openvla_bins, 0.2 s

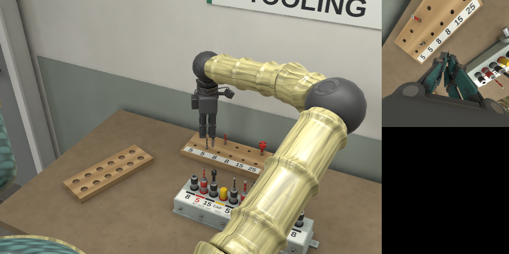R 53 14 1366, 2 82 56, 3 56 -83, 6. Base. Camera 942, -2 -83 -56

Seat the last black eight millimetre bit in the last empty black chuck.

115 136 97 128 153 143 0 128 128 128
